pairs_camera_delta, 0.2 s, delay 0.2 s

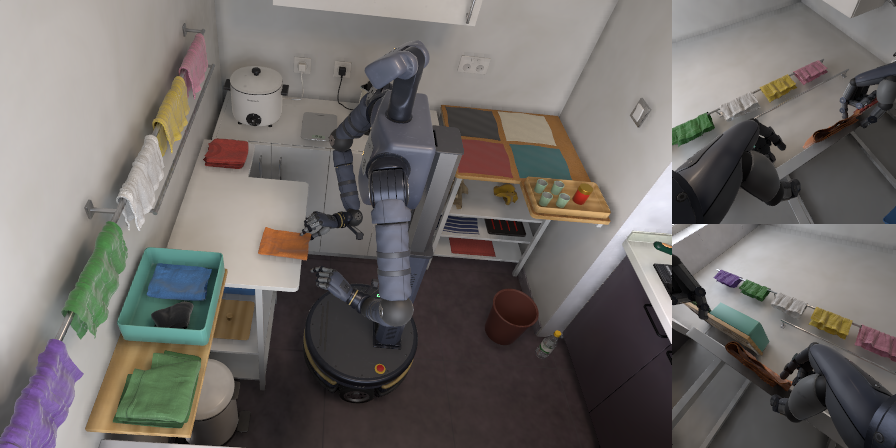R -116 45 1828, -82 57 -1, -32 -47 -82, 14, tips 15 27 124, 16 68 125, 6 43 74, -10 40 67, -22 39 59. L -68 187 1701, -85 -5 53, 30 78 55, 31, tips 15 -15 124, 15 -78 125, 7 -44 74, -10 -40 66, -21 -39 60. Base. Camera 1370, 9 -68 -73

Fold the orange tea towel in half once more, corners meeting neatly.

R: position x=+3 y=-4 z=-3 grip=-9 thumb thumb_x=+0 thumb_y=+6 thumb_z=+0 index index_x=+0 index_y=-5 index_z=+0 middle middle_x=+0 middle_y=+0 middle_z=+0 ring ring_x=+0 ring_y=-1 ring_z=+0 little little_x=+0 little_y=+0 little_z=+0 | L: position x=+0 y=+0 z=+0 grip=+1 thumb thumb_x=+0 thumb_y=+0 thumb_z=+0 index index_x=+0 index_y=+1 index_z=+0 middle middle_x=+0 middle_y=+0 middle_z=-1 ring ring_x=+0 ring_y=+0 ring_z=+0 little little_x=+0 little_y=+0 little_z=+0 | base forward=+0 left=+0 turn_left=+0.0
